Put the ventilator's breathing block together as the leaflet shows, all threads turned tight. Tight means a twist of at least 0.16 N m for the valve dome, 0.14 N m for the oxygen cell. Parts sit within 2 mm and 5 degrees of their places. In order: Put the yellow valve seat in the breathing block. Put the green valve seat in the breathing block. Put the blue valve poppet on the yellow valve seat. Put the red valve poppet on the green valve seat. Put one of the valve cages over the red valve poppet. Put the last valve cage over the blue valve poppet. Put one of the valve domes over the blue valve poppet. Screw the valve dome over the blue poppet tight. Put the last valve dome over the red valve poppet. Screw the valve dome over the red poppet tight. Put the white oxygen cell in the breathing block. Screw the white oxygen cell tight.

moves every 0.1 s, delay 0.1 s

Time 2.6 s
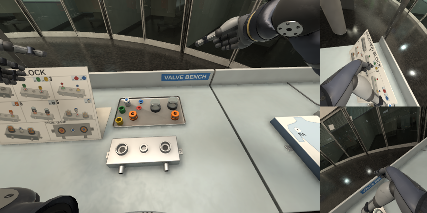C547 R538532351436554554568508573096t515488623i521606624m504606625r487607622l472604602e616548285 L409539327535566567590457495096t515512623i521394624m504394625r487393622l472396602e367525236

hold
R500498500 L500498500
R500494500e500494500 L500494500e500494500
R500489500e500488500 L500488500e500488500
R500483499e500483500 L500483499e500483500
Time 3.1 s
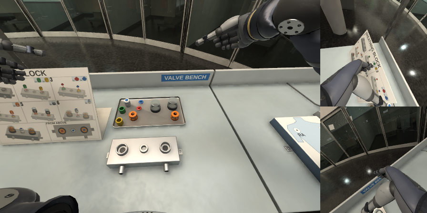C547 R538532351436554554568508573096t515488623i521606624m504606625r487607622l472604602e616549285 L409539327535566567590457495096t515512623i521394624m504394625r487393622l472396602e368525236

R500479499e500480500 L500479499e500479500
R500474500e499476501 L500474500e501475500
R500474500e499475501 L500473500e501475500
R500475500e500476500 L500475500e501476500
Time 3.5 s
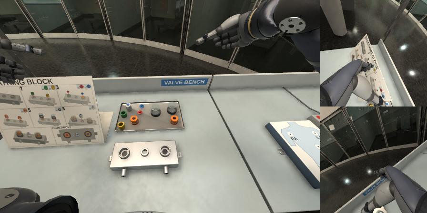C547 R538531351436554554568508573096t515488623i521606624m504606625r487607622l472604602e616549285 L409538327535566567590457495096t515512623i521394624m504394625r487393622l472396602e368525236

R500478500e500478500 L500478500e500478500
R500479500e500479500 L501480500e500479500
R500481500e500480500 L501481500e500481500
R500482500e500482500 L500482500e500482500
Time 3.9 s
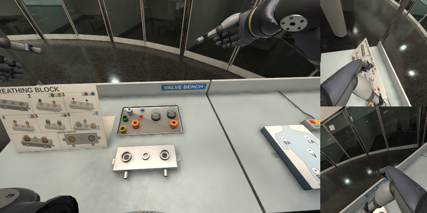C547 R538530351436554554568508573096t515488623i521606624m504606625r487607622l472604602e615548285 L409537327535566567590457495096t515512623i521394624m504394625r487393622l472396602e368525236

R501480500e500481500 L500481500e500481500
R500481500e500481500 L500481500e500481500
R500481500e500481500 L500481500e500481500
R500482500e500482500 L500482500e499482500
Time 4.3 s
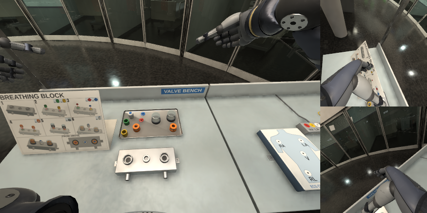C547 R538530351436554554568508573096t515488623i521606624m504606625r487607622l472604602e615548285 L409537327535566567590457495096t515512623i521394624m504394625r487393622l472396602e368524236

R500480500e500480500 L500480500e499480500
R500478499e500478500 L500478500e500479500
R500479499e500479500 L500479500e500480500
R501481500e500481500 L500481500e500481500
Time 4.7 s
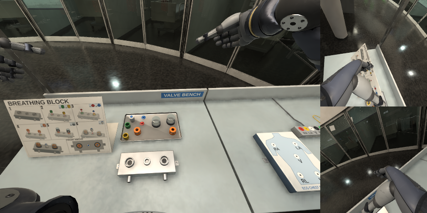C547 R538530351436554554568508573096t515488623i521606624m504606625r487607622l472604602e615548285 L409537327535565567590457495096t515512623i521394624m504394625r487393622l472396602e368525236

R500482500e500482500 L500482500e500482500
R500485500e501483499 L500484500e499484500
R500489500e502486499 L500489500e498487501
L500495500
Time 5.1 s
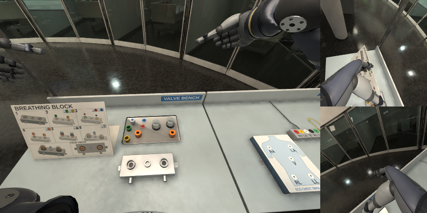C547 R538531351436554554568508573096t515488623i521606624m504606625r487607622l472604602e616548285 L409538327535566567590457495096t515512623i521394624m504394625r487393622l472396602e368525236

hold
hold
hold
hold
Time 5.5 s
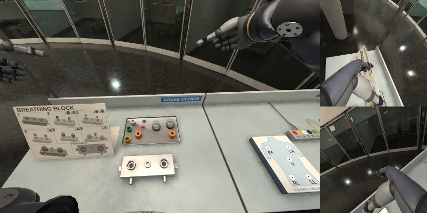C547 R538532351436554554568508573096t515488623i521606624m504606625r487607622l472604602e616548284 L409539327535566567590457495096t515512623i521394624m504394625r487393622l472396602e367525236

hold
B497500506
B491500517
B485500532
R497498496 L498499495 B478499545
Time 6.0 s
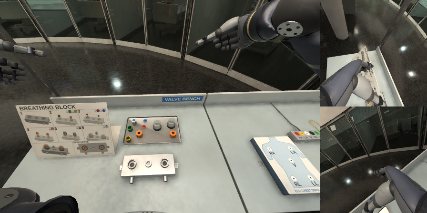C547 R538533351436554554568508573096t515488623i521606624m504606625r487607622l472604602e615548283 L409539327535566567590457495096t515512623i521394624m504394625r487393622l472396602e367525235

B472499557
R497498497 L497499496 B468498565
L499499497 B466498570
B464497573
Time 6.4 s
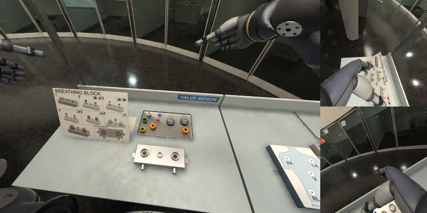C547 R538532351436554554568508573096t515488623i521606624m504606625r487607622l472604602e614548286 L409539327535565567590457495096t515512623i521394624m504394625r487393622l472396602e367525230

B464497572
L501499499 B465498569
B468498561
B473498555
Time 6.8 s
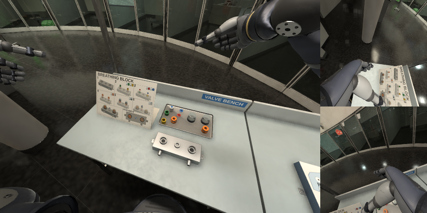C547 R538532351436554554568508573096t515488623i521606624m504606625r487607622l472604602e616548285 L409539327535565567590457495096t515512623i521394624m504394625r487393622l472396602e368525236

B478499544
L502500503 B484499530
R503501502 L503500503 B491499517
L503500503
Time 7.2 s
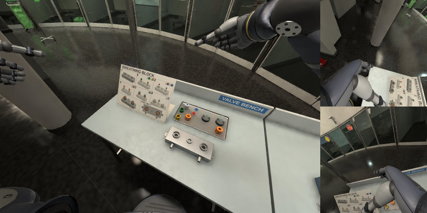C547 R538532351436554555568508573096t515488623i521606624m504606625r487607622l472604602e616548286 L409539327535565567590457494096t515512623i521394624m504394625r487393622l472396602e368525236

R503501502
hold
hold
hold
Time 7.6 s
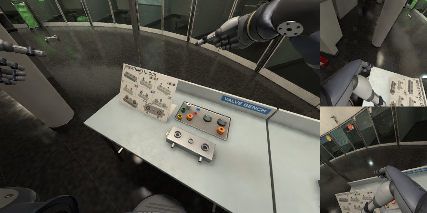C547 R538532351436554554568508573096t515488623i521606624m504606625r487607622l472604602e616548284 L409539327535566567590457495096t515512623i521394624m504394625r487393622l472396602e367525235

B500500500
R499500500500500501500
R497503501499499503500
R492505501497498507500e500502500
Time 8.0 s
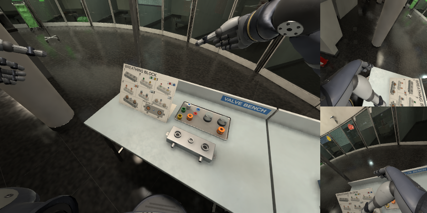C547 R538532351436554554568508573096t515488623i521606624m504606625r487607622l472604602e616548285 L409539327535565567590457495096t515512623i521394624m504394625r487393622l472396602e368525236

R487506499496497511500e500503500
R482507498494496515500e501506500
R478509497492495520500e500507500
R476510496489495524500e500510500
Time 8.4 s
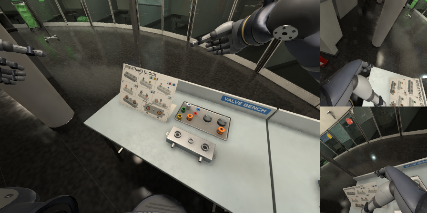C547 R532535351425546548562523575096t515488623i521606624m504606625r487607622l472604602e616550285 L409539327535566567590457495096t515512623i521394624m504394625r487393622l472396602e368525236

R474510495487495528500e501512499
R472508493483495532500e501512499
R472506491479496535500e501514499
R473504491475497538500e500514499
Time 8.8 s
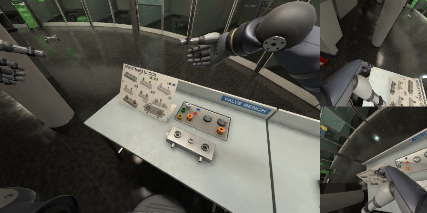C547 R520538348408519535539560570096t515488623i521606624m504606625r487607622l472604602e616555285 L409539327535566567590457495096t515512623i521394624m504394625r487393622l472396602e367525236

R475501491471497541500e501517498
R479497492467498544500e501518497
R484495495462499546500e500519497
R490493499458499547500e499518497
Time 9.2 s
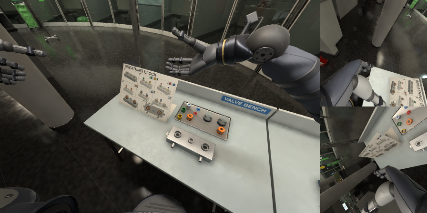C547 R508536344411470535480594528096t515488623i521606624m504606625r487607622l472604602e616564284 L409539327535566567590457495096t515512623i521394624m504394625r487393622l472396602e368525236

R496494504455500549500e499519496
R503495511452500550500e501519494
R510498517449500550500
R517503522448500551500
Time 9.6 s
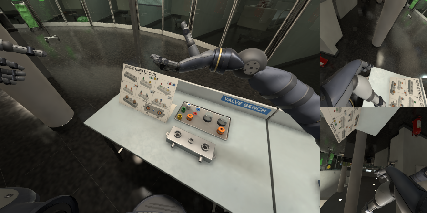C547 R509533348444451567420553472096t515488623i521606624m504606625r487607622l472604602e616572282 L409539327535566567590457495096t515512623i521394624m504394625r487393622l472396602e368525236

R522510526448500552500
R528518530448501553500
R532527533449503553500e499520491
R535536533452504553500e499519491
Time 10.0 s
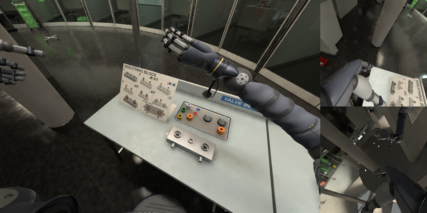C547 R518538360470480593413466465096t515488623i521606624m504606625r487607622l472604602e616579279 L409539327535566567590457495096t515512623i521394624m504394625r487393622l472396602e367525236

R536544530455507553500e499519491
R538552526458510552500e499518490
R538559521461512550500e499516490
R538563515464515547500e499515490
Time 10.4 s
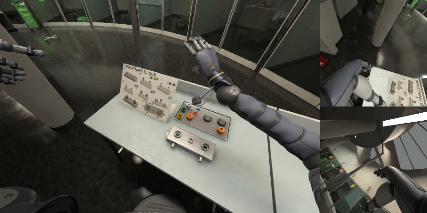C547 R534558373476527593469407519096t515488623i521606624m504606625r487607622l472604602e615587275 L409539327535566567590457495096t515512623i521394624m504394625r487393622l472396602e368525236

R536565508467517543500e499514490
R533566501470519539500e499512491
R531565495474521535500e499511492
R528561490477522530500e499510492
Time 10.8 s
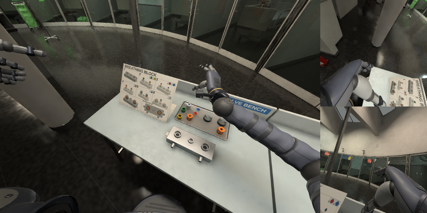C547 R550588376469554579538431562096t515488623i521606624m504606625r487607622l472604602e615593270 L409539327535566567590457495096t515512623i521394624m504394625r487393622l472396602e367525236

R524556486479521526500e498509493
R521549484482520521500e499508493
R518543482485518517500e499507494
R514536483487516513500e499505496
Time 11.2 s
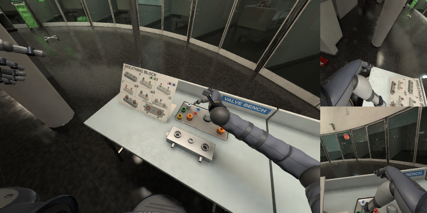C547 R562616369469565569580479556096t515488623i521606624m504606625r487607622l472604602e615598266 L409539327535566567590457495096t515512623i521394624m504394625r487393622l472396602e367525236

R511528485490513510500e499504497
R508521488493510507500e499503497
R505514491495506504500
R502506496497503502500
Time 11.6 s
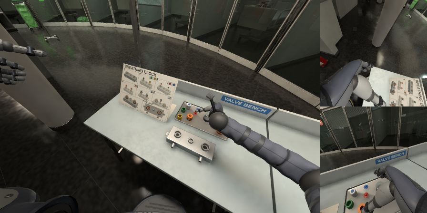C547 R566627364471569566590497543096t515488623i521606624m504606625r487607622l472604602e614599265 L409539327535566567590457495096t515512623i521394624m504394625r487393622l472396602e367525236

R501502499
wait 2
R500499500
Ri499500500m500496500
Ri498500500m500476497r500484501l500495502
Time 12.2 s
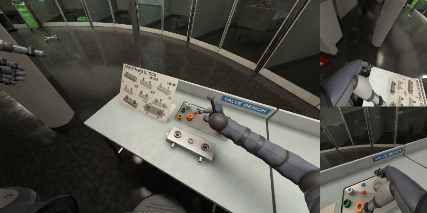C547 R567629362471571565591500540096t515488623i521606624m504606625r487607622l472604602e614600264 L409539327535566567590457495096t515512623i521394624m504394625r487393622l472396602e367525236

Ri496500500m501449480r500456492l502471507
Ri495500500m502444456r502437465l506442492
Rm502464456r503451448l507441464
Rm501486472r503477456l505465455
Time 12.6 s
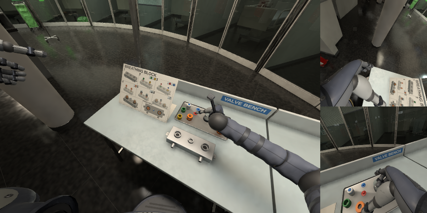C547 R567628362471571565591500540074t515488623i517605624m505549595r488551603l475560605e614600264 L409539327535566567590457495096t515512623i521394624m504394625r487393622l472396602e367525236

Rl501492466
Rm500499495r500500495l500500485
Rt500502501i500498501r500500496l501500494
R492504500t500510501i500489501
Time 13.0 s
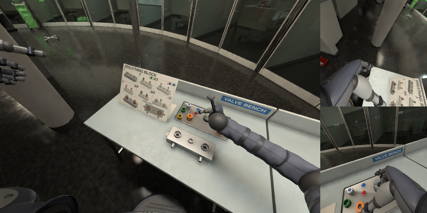C547 R567628362471571565591500540071t515488623i515604624m506544577r490540570l478539562e614600264 L409539327535566567590457495096t515512623i521394624m504394625r487393622l472396602e367525236

R481510501t500511501i500488501
R469517503t500514501i500488500
R460520504i500490500e471517517
R455522504t500505499i500489500e466517518
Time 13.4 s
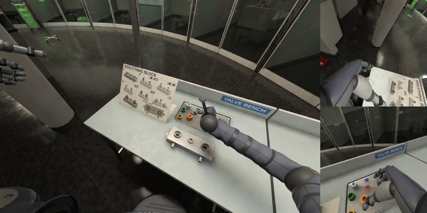C547 R554635363471571565591500541048t515503626i515588626m506544575r490540567l479539560e605606269 L409539327535566567590457495096t515512623i521394624m504394625r487393622l472396602e367525236

R455523504t500502498i500489500e463517516
R457525504t500508499i500496500e463515514
R462525505t500511500i500496500e465513512
R474523506t500506500i500499500
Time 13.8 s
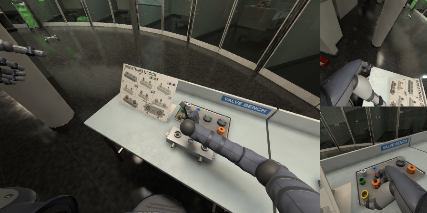C547 R536645366472571565591500540036t515510624i515579626m506544575r490540567l479539560e590612275 L409539327535566567590457495096t515512623i521394624m504394625r487393622l472396602e368525236

R488519505t500507500i500488499m500500498r500500499l500500499
R497511503t500499500i500499500m500500499l499500500
Rt500503500
R500500500t500502500m500500501l500500501
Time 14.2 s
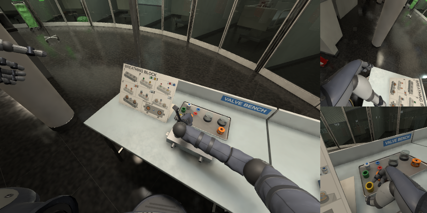C547 R532651367471571565591500540030t515514625i516575626m506544574r490540566l478539559e585614276 L409539327535566567590457495096t515512623i521394624m504394625r487393622l472396602e367525236

hold
hold
hold
hold
R503504507
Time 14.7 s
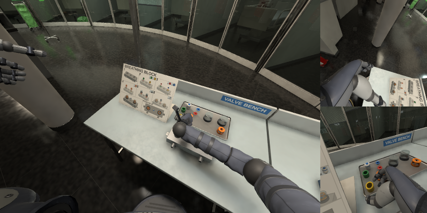C547 R532651367471571565591500540029t515516624i515577626m506544574r490540566l479539560e585614276 L409539327535566567590457495096t515512623i521394624m504394625r487393622l472396602e368525236

R505509514500501500500
R505512516
R504514513
R502514507e496499503
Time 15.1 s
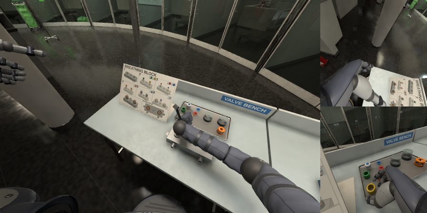C547 R534654372472571565592500540029t515517624i515577626m506544574r490540566l479539560e583614277 L409539327535566567590457495096t515512623i521394624m504394625r487393622l472396602e367525236

R501512502
R501506500
hold
hold
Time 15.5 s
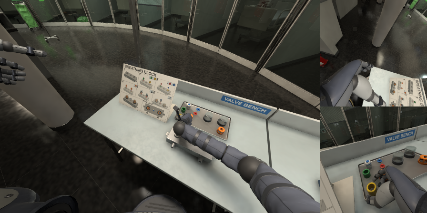C547 R535659374472571565592500540029t515517624i515577626m506544574r490540566l479539560e582614278 L409539327535566567590457495096t515512623i521394624m504394625r487393622l472396602e367525236

hold
Rt500505500i500495500
hold
Rt500505500i500494500
Rt500504500i500494500
Rt499504500i499494500
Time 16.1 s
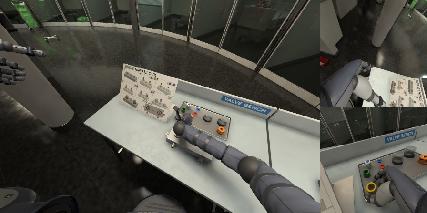C547 R535659374472571565592500540021t515521624i516572626m506544574r490540566l479539560e582614278 L409539327535566567590457495096t515512623i521394624m504394625r487393622l472396602e367525236

Rt499504500i499494500
Rt500505500i500494500
Rt500503499i500496499
Rt501508498i501491497m500500498r500501498l500500498
Rt501513496i502486495m500500497r500500497l501500497
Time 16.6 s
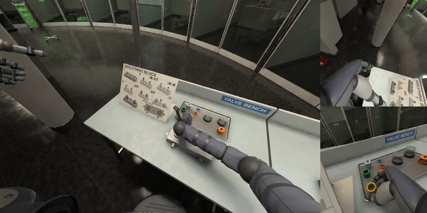C547 R535659374472571565592500540016t515524625i515567626m506544574r490540566l479539560e582614278 L409539327535566567590457495096t515512623i521394624m504394625r487393622l472396602e368525236

R501494499500499500500t501515497i502486496
R502483497500498500500t501516496i502486496m500500497r500500497l501501497
R508476488500496500500m500500497r500500497
R517475474500494500500m500500497l500500498
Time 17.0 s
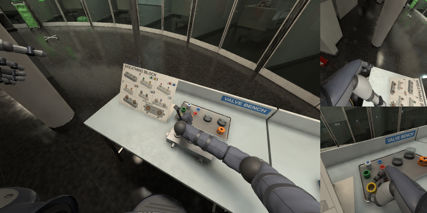C547 R535656373471571564591500541015t515524624i515566625m506544571r491540563l479539557e584613277 L409539327535566567590457495096t515512623i521394624m504394625r487393622l472396602e368525236

R525479464500492500500m500500497r499500497l500500498e547490476
R527484459500492500500e549487471
R527488458500492500500t501514496m500500497r500501497l500501498e546485467
R527490458500492500500e544482464
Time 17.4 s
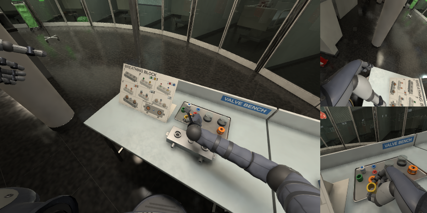C547 R544646359465571561586500550015t515525624i515566625m506544568r490540559l479540554e602609268 L409539327535565567590457495096t515512623i521394624m504394625r487393622l472396602e367525236

R527490458500492500500m500500497r500501498l500501498e543477462
R527490457500492500500e541472461
R528489457500492500500
R528489458500492500500t501515497m500501498r500501499l500501499
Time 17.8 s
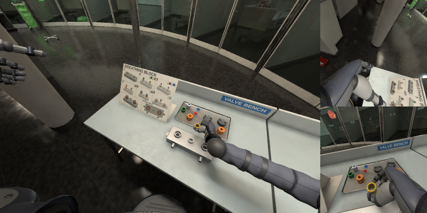C547 R557641338457571556579500561015t515525624i515566625m506544564r490541557l478541552e625596247 L409539327535565567590457495096t515512623i521394624m504394625r487393622l472396602e367525236

R527491459500492501500
R526494460499492501500
R520500468499493500500r499502499
R512508481500494500500
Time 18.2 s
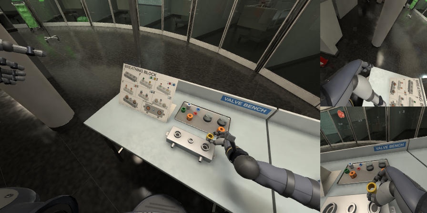C547 R568638320450571550571500570016t515525624i515566625m506545563r490542556l478542551e635578231 L409539327535565567590457495096t515512623i521394624m504394625r487393622l472396602e367525236

R506510491
R503506498500499500500
hold
hold
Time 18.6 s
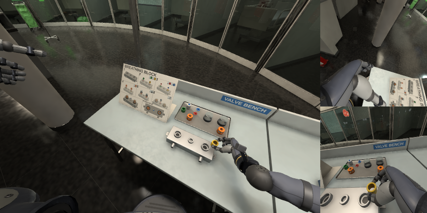C547 R571641316448571548568500573016t515525624i515566625m506545563r490543556l478542551e636576229 L409539327535566567590457495096t515512623i521394624m504394625r487393622l472396602e367525236

hold
hold
R500500500
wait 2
R489502500
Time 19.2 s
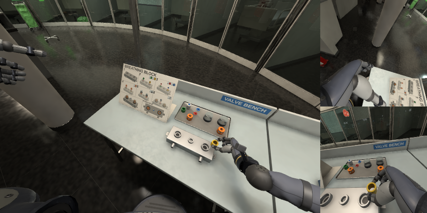C547 R571641316448571548568500573016t515525624i515566625m506545563r490543556l478542551e636577229 L409539327535566567590457495096t515512623i521394624m504394625r487393622l472396602e367525236

R478505500
R478507500
R484508500e494515509
R491505500
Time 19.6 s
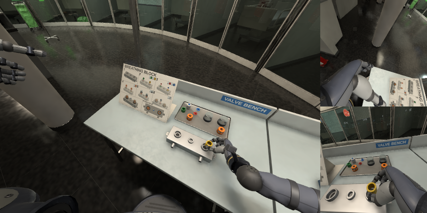C547 R563643316448571548568500573016t515525624i515566625m506545563r490543556l478542551e633583231 L409539327535566567590457495096t515512623i521394624m504394625r487393622l472396602e368525236

hold
R500500500
hold
hold
R500502500
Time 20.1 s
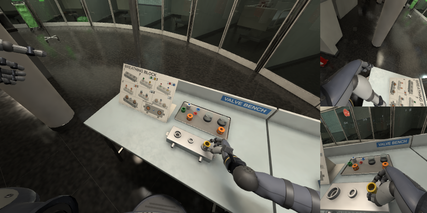C547 R562644316448571548568500573016t515525624i515566625m506545563r490543556l478542551e632585233 L409539327535566567590457495096t515512623i521394624m504394625r487393622l472396602e367525236

R500504500
R500506500
R501506500
R501505500
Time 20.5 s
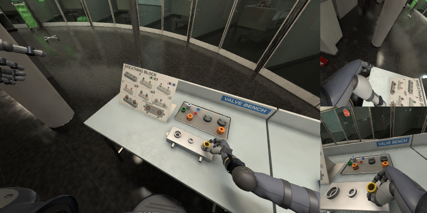C547 R562646317448571548568500573016t515525624i515566625m506545563r490543556l478542551e632586233 L409539327535566567590457495096t515512623i521394624m504394625r487393622l472396602e367525236

R500505500
R500505500
R500505500
hold
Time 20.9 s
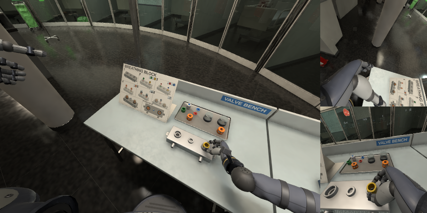C547 R562648317448571548568500573016t515525624i515566625m506545563r490543556l478542551e632587233 L409539327535566567590457495096t515512623i521394624m504394625r487393622l472396602e367525236

hold
R500502500
hold
R500500500
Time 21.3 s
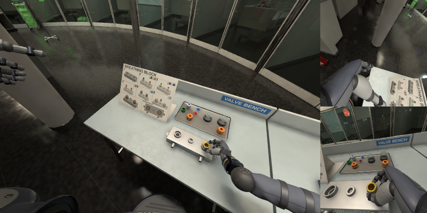C547 R562648317448571548568500573016t515525624i515566625m506545563r490543556l478542551e632588233 L409539327535565567590457495096t515512623i521394624m504394625r487393622l472396602e368525236

hold
hold
hold
R500500500
hold
